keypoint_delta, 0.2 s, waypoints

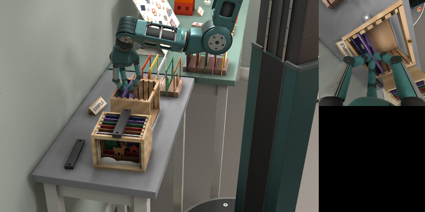R -112 744 1397, 2 100 3, 32 2 -95, 6, tips 0 -10 152, 12 7 152, -9 5 152. Base. Camera 1673, 0 51 86, 100 0 0

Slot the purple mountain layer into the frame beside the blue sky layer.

R502479502492500522507501478t500486500i510506500m488507501 B500500500
